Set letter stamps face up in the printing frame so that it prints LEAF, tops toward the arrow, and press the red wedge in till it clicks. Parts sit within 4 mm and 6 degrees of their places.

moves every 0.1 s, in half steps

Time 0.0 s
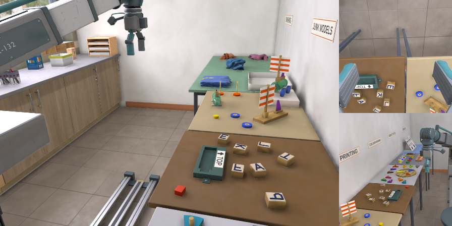C521 R467534500500600500528500596096e453484481

R500500500500500500464
R503502496
R510504490
R529514469
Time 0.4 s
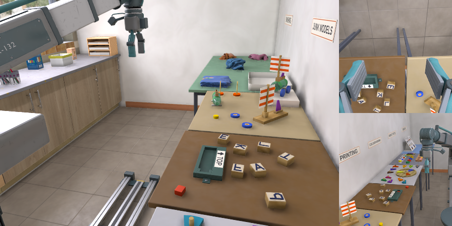C521 R467534500500600500528500596073e453484481

R553526441500502500500
R577536414
R595544395500504500500
R605550385
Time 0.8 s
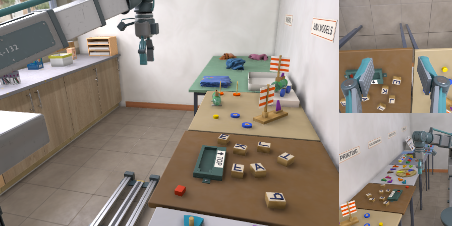C521 R479540487500600500530500596060e461489471

R608552379500504500500
R611552378
R611552378
R611552378498504498500
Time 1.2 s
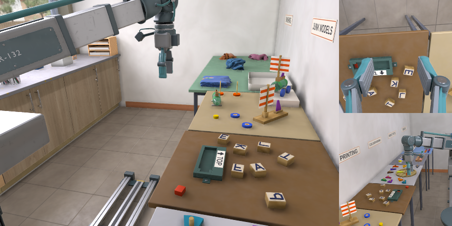C521 R496548468499600501531500595060e476496455

R611552378
R609552377498504498500
R609552377500504500500
R610554380
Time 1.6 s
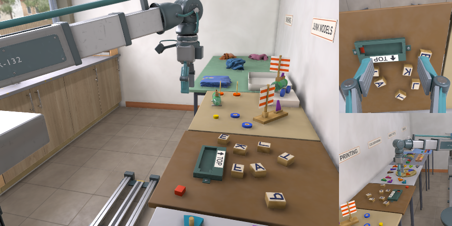C521 R514556449500600500533500594060e490503438

R610556380498504500500
R610574380
R611600378498504498500
R606630381
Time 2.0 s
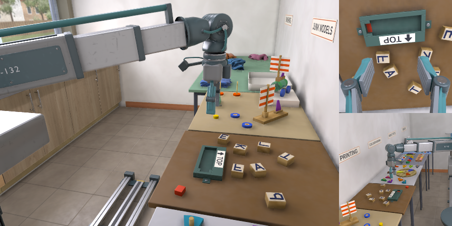C521 R531569430500600500535500594060e506512423

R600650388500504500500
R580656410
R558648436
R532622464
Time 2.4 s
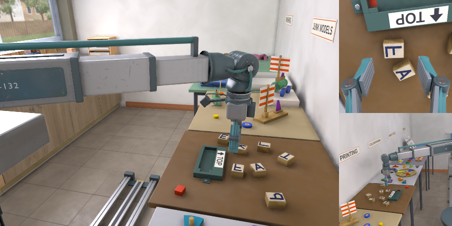C521 R543592416499600500536500593060e519532410

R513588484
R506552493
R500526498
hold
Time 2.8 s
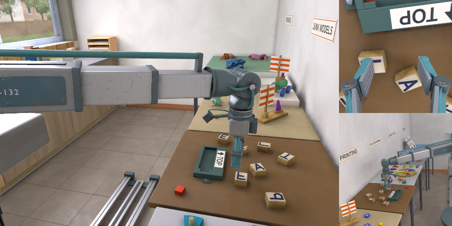C521 R545601414499600500536500593060e521542408

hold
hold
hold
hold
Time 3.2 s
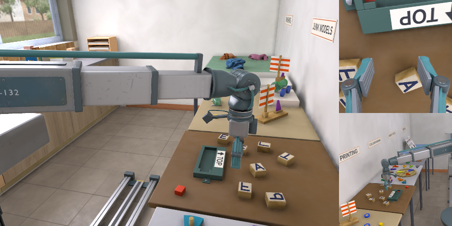C521 R544601414500600500536500593060e521542408

R500500488
R500500471500498498500
R499500433500496498500
R498500400500494500500
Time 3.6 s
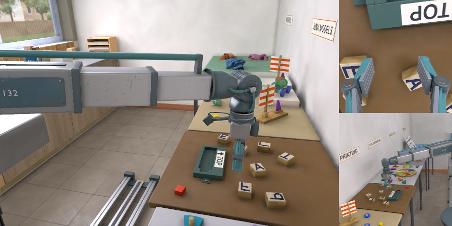C521 R545601409500600500535500594060e520542405

R498502387500492500500
R499504396
R498512428498494500500
R500518459
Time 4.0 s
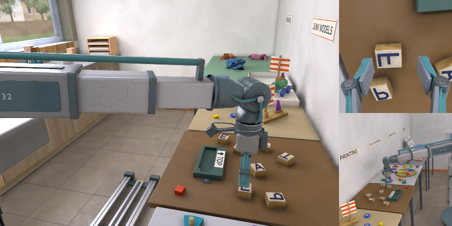C521 R544602394500600500532500595060e520542391

R499518484
hold
hold
R500500500
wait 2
R500504498
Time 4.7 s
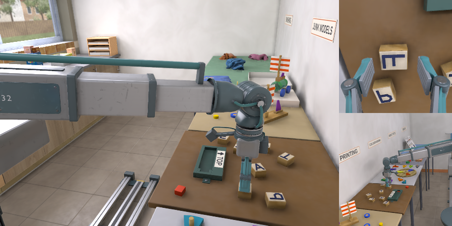C521 R544604392500600500531500595060e519544389

R501510496502502500500
R501518494
R501524496502502500486
R500522498500500500500
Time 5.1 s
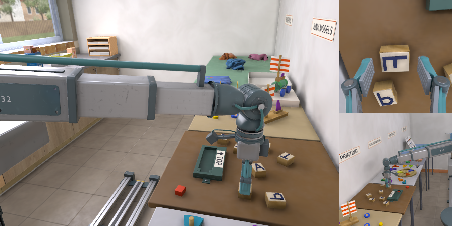C521 R544606392500600500532500595060e520546389

R500518500
hold
hold
hold
